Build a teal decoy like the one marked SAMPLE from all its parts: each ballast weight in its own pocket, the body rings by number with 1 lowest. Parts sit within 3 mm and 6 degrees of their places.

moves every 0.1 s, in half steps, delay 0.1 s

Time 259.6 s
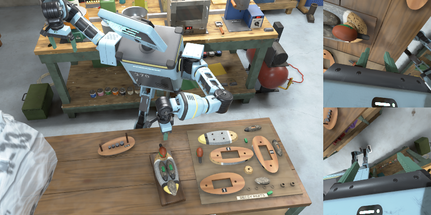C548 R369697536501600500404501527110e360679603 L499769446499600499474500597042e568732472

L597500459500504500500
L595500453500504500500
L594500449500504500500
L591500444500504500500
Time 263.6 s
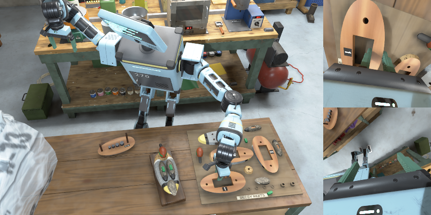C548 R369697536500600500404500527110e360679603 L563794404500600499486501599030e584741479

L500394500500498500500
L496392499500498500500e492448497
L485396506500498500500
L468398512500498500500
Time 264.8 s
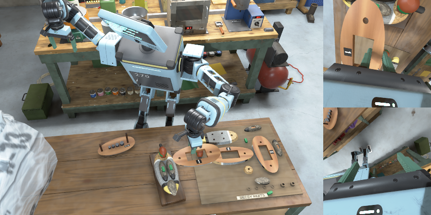C548 R369697536500600500404500528110e360680603 L523758421500600499478501598030e575725475

L397498540
L397498540500496500500
L397500540500496502500
L397498542500496502500e440492483
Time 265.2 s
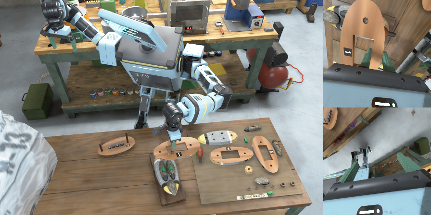C548 R369697536500600500404500527110e360679603 L503758429500600499475501597030e566724472

L397498542500496500500e435488487
L397496540500496500500e425490487
L397496540500496500500e422492491
L397498540500496502500e422490495
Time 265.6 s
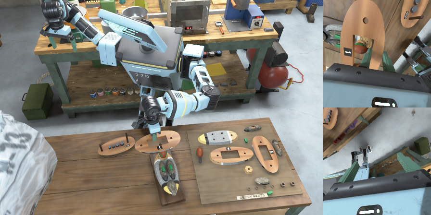C548 R369697536500600500404500527110e360679603 L477757439500600499471501596030e547722468

L397500540500496502500
L397498540500496500500
L397498542500496500500
L397498542500496502500
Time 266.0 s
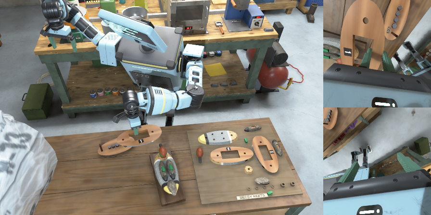C548 R369697536500600500404500527110e360679603 L455757449500600500468500595030e527721469

L399498540500496502500e410486522
L401502541500496500500
L404518539498494500500
L410540536
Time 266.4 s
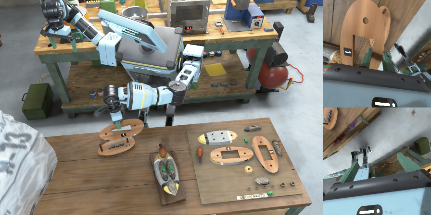C548 R369697536500600500404500527110e360680603 L433758458500600500465500594030e507720475

L436566525500496502500
L464580513
L485568504500498500500
L496544501
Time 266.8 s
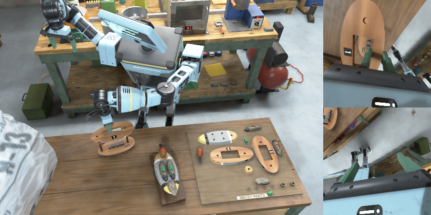C548 R369697536500600500404500527110e360680603 L423773461499600500463500593030e498728478

L500522502
L502510500e504498499
hold
L500500500
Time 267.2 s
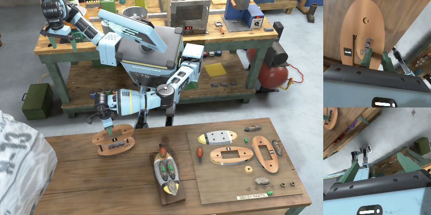C548 R369697536500600500404500527110e360679603 L423776461499600500463500593030e499729478

hold
hold
hold
L502506502
L502514502
